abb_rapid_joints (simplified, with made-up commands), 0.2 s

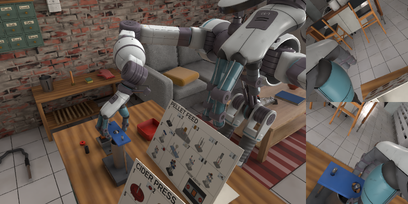R joints 123 26 -101 100 -120 72 -101, 780 43 223, 0 1 -100, 100 4 0, 51, tips 21 22 153, 34 92 155, 9 93 154. L joints 122 67 -53 92 73 -103 28, 679 524 576, 0 0 -100, -98 -19 0, 119, tips 21 14 152, 30 -130 154, 6 -130 154. Torso joints 478. Base. Camera 989 773 793, -40 -76 -51, -87 48 -3
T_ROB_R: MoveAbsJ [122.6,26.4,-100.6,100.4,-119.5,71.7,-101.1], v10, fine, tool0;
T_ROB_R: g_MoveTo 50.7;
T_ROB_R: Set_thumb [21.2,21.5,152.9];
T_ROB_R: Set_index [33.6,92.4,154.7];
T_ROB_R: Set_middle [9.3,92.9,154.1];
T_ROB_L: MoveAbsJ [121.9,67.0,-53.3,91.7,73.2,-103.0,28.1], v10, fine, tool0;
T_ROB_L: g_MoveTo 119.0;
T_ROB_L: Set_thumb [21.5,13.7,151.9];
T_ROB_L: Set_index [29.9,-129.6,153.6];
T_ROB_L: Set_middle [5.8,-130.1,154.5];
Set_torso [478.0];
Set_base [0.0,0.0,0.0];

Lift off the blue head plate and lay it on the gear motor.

T_ROB_R: MoveAbsJ [124.6,26.4,-100.2,100.2,-117.2,72.3,-102.1], v150, fine, tool0;
T_ROB_R: g_MoveTo 35.9;
T_ROB_R: Set_thumb [22.4,39.4,150.0];
T_ROB_R: Set_index [32.7,82.8,152.9];
T_ROB_R: Set_middle [9.0,84.4,152.1];
T_ROB_L: MoveAbsJ [121.8,67.0,-53.4,91.8,73.2,-102.9,28.1], v10, fine, tool0;
